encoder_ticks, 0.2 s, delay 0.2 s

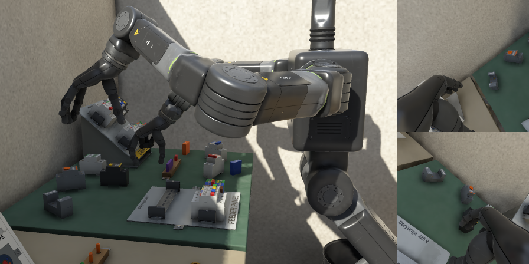R joints 90 17 -98 102 49 -79 88, 489 19 104, 1 -1 -100, 100 6 1, 62, tips 15 8 125, 24 85 126, 6 86 125, -10 40 66, -21 39 59. L joints 94 59 -69 103 71 -84 42, 524 296 284, 0 0 -100, -100 0 0, 96, tips 15 12 123, 21 -106 124, 4 -106 125, -13 -107 122, -28 -104 102. Torso joints 295. Base. Camera 160 1099 458, 16 -96 -23, -99 -16 1
3077,2240,934,3211,2601,1147,3051,62,15,8,125,24,85,126,6,86,125,-10,40,66,-21,39,59,3114,2717,1265,3217,2851,1088,2520,96,15,12,123,21,-106,124,4,-106,125,-13,-107,122,-28,-104,102,295,0,0,2048

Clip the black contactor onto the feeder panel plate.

3067,2239,943,2967,2664,1320,2823,63,15,8,125,24,85,126,6,86,125,-10,40,65,-21,39,59,3113,2718,1264,3218,2850,1089,2521,96,15,12,123,21,-106,124,4,-106,125,-13,-107,122,-28,-104,102,296,0,0,2048
